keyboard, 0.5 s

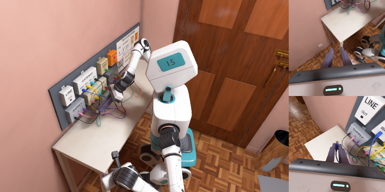R -206 875 864, -60 77 -22, -35 0 94, 14. L -108 883 455, -35 81 47, 80 0 60, 31. Base. Camera 1117, 4 66 75, 100 -6 0

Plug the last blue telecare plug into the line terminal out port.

R> a37 r19 s5 e20 x14
